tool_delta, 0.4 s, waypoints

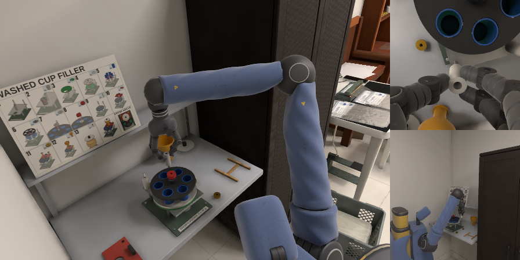R -179 649 855, -2 100 0, -92 -1 -39, 10, tips 0 -17 177, 15 15 178, -15 16 178. Base. Camera 838, -5 54 84, 100 10 0

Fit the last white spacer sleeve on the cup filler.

R500500511500500500490t500509497i500494498m500492497
